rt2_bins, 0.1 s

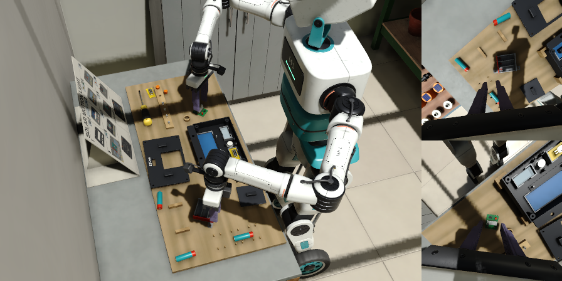R 421 -183 920, 0 1 -100, 65 76 1, 50. L 479 362 984, 0 0 -100, -43 -90 0, 25. Base. Camera 665 1165 2312, -13 -63 -76, -98 20 0

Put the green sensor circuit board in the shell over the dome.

0 129 128 122 128 128 128 156 128 128 128 128 128 128 206 128 128 128
